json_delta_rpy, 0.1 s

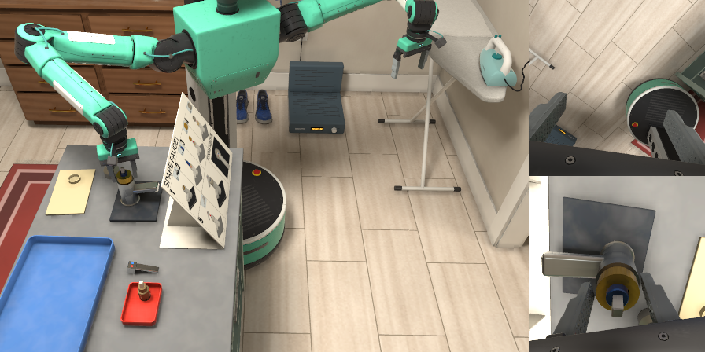R 382 -513 123, 0 0 -100, -21 -98 0, 53. L 510 468 266, 0 0 -100, 0 -100 0, 110. Base. Camera 1519 -688 1187, -61 36 -70, 50 87 1

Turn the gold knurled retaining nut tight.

{"right": {"position": {"x": -0.4, "y": 0.5, "z": 0.2}, "rotation": {"roll": 0.0, "pitch": 0.1, "yaw": 0.2}}}
